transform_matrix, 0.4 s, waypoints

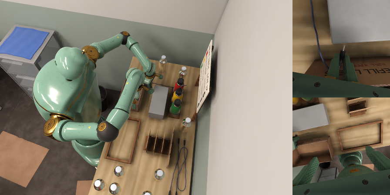R 411 30 373, 0 0 -100, 0 -100 0, 110. L 448 313 94, 5 -3 -100, -30 -95 1, 11. Base. Camera 547 -517 1355, -7 50 -87, 98 18 2
right matrix: 1.000 0.000 -0.001 0.411 0.000 -1.000 0.000 0.030 -0.001 0.000 -1.000 0.373; gripper: 0.110
left matrix: 0.951 -0.304 0.052 0.448 -0.303 -0.952 -0.031 0.313 0.059 0.013 -0.998 0.094; gripper: 0.011
base: 0.000 0.000 0.000

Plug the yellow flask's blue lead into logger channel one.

left matrix: 0.990 -0.129 0.057 0.447 -0.128 -0.992 -0.018 0.307 0.059 0.011 -0.998 0.057; gripper: 0.000
